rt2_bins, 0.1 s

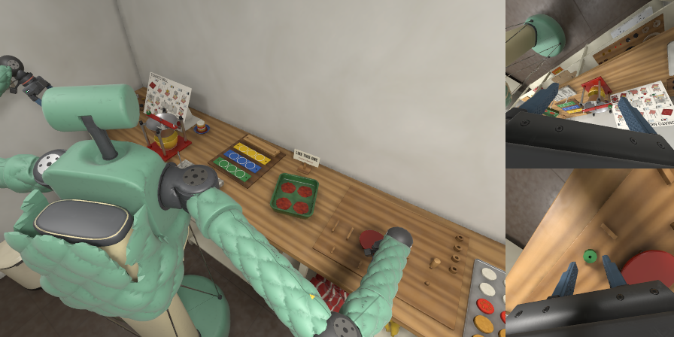R 112 -920 60, 0 0 -100, 88 47 0, 46. L 519 639 423, 12 -41 -90, 96 29 0, 110. Base. Camera -454 -516 1098, 70 13 -70, 17 -99 -1

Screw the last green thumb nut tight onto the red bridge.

0 128 129 127 128 128 128 148 128 128 128 128 128 128 0 128 128 128
